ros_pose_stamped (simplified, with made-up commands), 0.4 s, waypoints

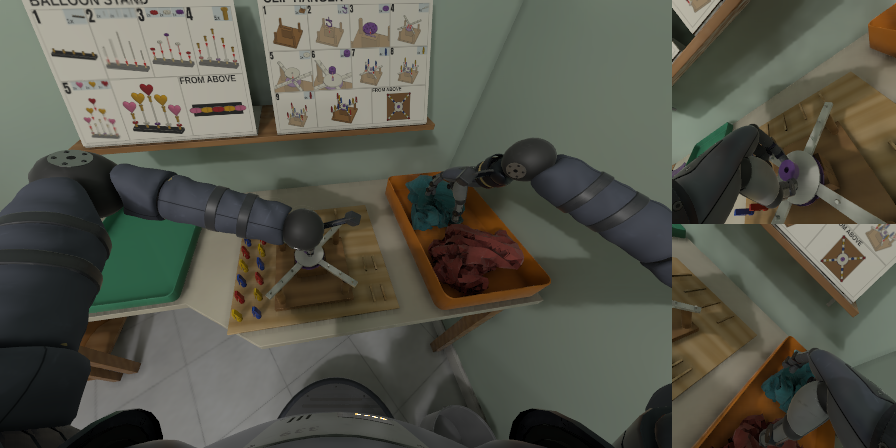R 564 -286 221, 0 1 -100, 95 32 0, 92, tips 15 -7 124, 24 101 125, 6 100 125, -10 40 66, -21 40 60. L 479 75 144, 0 0 -100, -95 -32 0, 13, tips 15 -27 124, 15 -64 126, 7 -45 62, -10 -43 56, -22 -42 51. Base. Head 0 49. Camera 129 0 637, 66 0 -75, 0 -100 0
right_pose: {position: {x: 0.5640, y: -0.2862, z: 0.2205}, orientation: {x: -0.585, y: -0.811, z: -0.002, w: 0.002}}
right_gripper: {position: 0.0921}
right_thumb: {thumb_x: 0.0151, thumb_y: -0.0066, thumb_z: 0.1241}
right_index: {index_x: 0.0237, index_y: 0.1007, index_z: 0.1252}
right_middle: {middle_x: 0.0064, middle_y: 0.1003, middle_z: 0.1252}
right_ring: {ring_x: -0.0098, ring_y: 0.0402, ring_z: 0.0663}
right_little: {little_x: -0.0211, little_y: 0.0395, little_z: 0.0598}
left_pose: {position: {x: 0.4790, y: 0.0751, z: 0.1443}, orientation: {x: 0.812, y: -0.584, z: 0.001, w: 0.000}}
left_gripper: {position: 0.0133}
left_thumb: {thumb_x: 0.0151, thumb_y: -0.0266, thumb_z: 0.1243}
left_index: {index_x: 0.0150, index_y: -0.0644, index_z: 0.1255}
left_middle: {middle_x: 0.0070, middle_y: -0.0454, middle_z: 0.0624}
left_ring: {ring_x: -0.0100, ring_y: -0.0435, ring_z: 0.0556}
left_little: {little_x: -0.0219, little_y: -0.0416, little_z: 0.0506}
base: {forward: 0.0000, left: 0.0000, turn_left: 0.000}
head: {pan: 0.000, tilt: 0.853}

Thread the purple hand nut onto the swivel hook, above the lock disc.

right_pose: {position: {x: 0.5638, y: -0.2862, z: 0.2204}, orientation: {x: -0.585, y: -0.811, z: -0.002, w: 0.002}}
right_gripper: {position: 0.0925}
right_thumb: {thumb_x: 0.0153, thumb_y: -0.0066, thumb_z: 0.1241}
right_middle: {middle_x: 0.0064, middle_y: 0.1001, middle_z: 0.1252}
right_little: {little_x: -0.0208, little_y: 0.0395, little_z: 0.0600}
left_pose: {position: {x: 0.4789, y: 0.0750, z: 0.1338}, orientation: {x: 0.812, y: -0.584, z: 0.005, w: 0.001}}
left_gripper: {position: 0.0000}
left_thumb: {thumb_x: 0.0160, thumb_y: -0.0419, thumb_z: 0.1205}
left_index: {index_x: 0.0170, index_y: -0.0495, index_z: 0.1210}
left_middle: {middle_x: 0.0069, middle_y: -0.0454, middle_z: 0.0623}
left_ring: {ring_x: -0.0101, ring_y: -0.0437, ring_z: 0.0554}
left_little: {little_x: -0.0216, little_y: -0.0416, little_z: 0.0506}
base: {forward: -0.0001, left: 0.0000, turn_left: 0.000}
